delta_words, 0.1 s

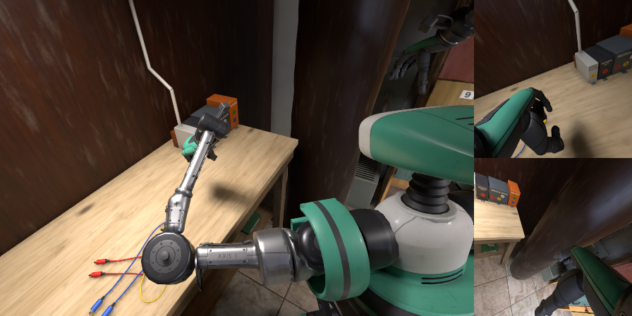R 478 281 691, 0 100 0, -17 0 99, 96, tips 15 -12 123, 21 106 124, 4 106 125, -13 107 122, -28 104 102. L -146 496 663, 13 96 26, 90 -1 -43, 18, tips 17 -22 106, 17 -68 107, 6 -44 73, -10 -40 65, -21 -39 59. Base. Camera 678, -4 61 79, 100 6 0

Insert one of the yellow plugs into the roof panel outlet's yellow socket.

R right 0 L left 30 down 38 near 15 tipaway 4 ccw 13 tipright 1 close 13t501488496i502511495m500500498r500500498l500500498 B500500500
